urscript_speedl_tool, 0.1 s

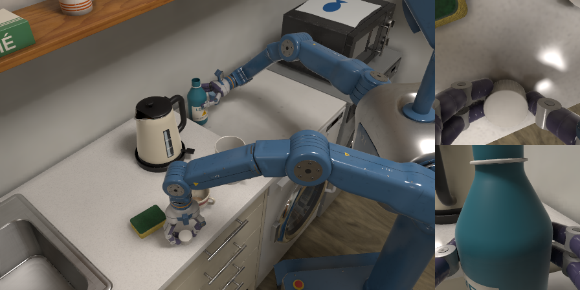R -88 900 1277, -80 11 -59, -59 1 81, 71, tips 0 -46 145, 12 42 146, -12 42 147. L -99 933 652, 1 100 0, 95 -1 30, 30, tips 0 24 145, 12 -21 146, -12 -25 146. Camera 1015, -1 67 74, 100 1 0

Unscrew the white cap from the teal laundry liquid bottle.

speedl(in_tool([-0.022, -0.008, 0.002, 0.00, 0.00, 0.00]), a=5) # right
rq_move(142) # right
set_thumb([0.000, 0.000, 0.000]) # right
set_index([0.000, 0.000, 0.000]) # right
set_middle([0.000, 0.000, 0.000]) # right
speedl(in_tool([0.004, -0.012, 0.015, 0.02, 0.01, 0.00]), a=5) # left
rq_move(226) # left
set_thumb([0.000, 0.000, 0.000]) # left
set_index([0.000, 0.000, 0.000]) # left
set_middle([0.000, 0.000, 0.000]) # left
